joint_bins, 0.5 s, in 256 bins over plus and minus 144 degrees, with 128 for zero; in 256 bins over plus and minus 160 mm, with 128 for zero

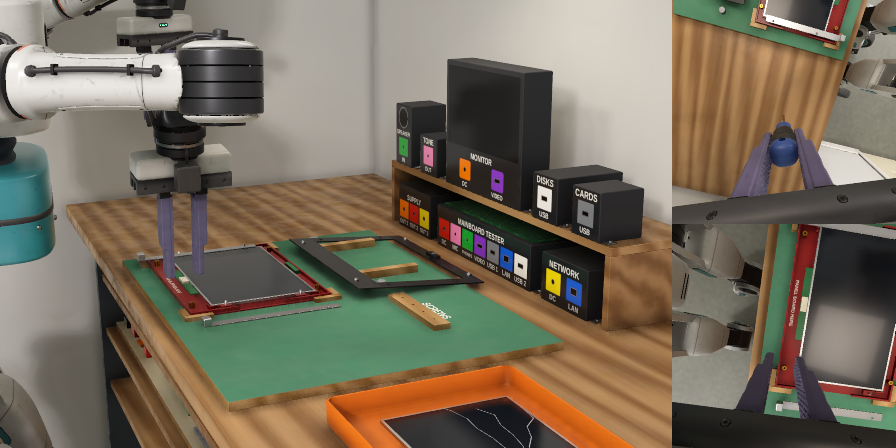R joints 92 38 -98 132 -93 77 -1, 304 -86 72, -1 12 -99, 100 9 0, 30. L joints 102 79 -77 121 -75 110 -17, 340 357 224, 0 0 -100, -88 -47 0, 31. Torso joints 332. Base. Camera 112 -1463 489, 28 93 -25, 96 -29 -2

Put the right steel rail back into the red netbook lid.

131 139 125 130 129 132 119 59 128 128 128 128 128 128 128 1 129 128 128 128
